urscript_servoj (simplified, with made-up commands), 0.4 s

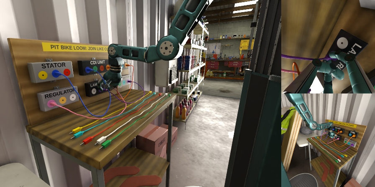R joints 13 23 75 -1 -91 9, 606 -140 78, 67 -27 -69, 64 -26 72, 20, tips 0 29 106, 11 6 151, -12 7 151. Torso joints 806. Base. Camera 203 560 267, 25 -93 -27, -97 -25 -2
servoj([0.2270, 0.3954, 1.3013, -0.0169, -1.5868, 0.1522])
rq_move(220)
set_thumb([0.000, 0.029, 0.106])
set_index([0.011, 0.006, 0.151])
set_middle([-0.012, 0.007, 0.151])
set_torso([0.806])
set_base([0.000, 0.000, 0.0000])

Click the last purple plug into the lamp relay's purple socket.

servoj([0.2286, 0.4695, 1.1697, -0.0162, -1.5281, 0.1504])
rq_move(246)
set_thumb([0.000, 0.029, 0.104])
set_index([-0.006, -0.004, 0.139])
set_middle([0.003, -0.002, 0.143])
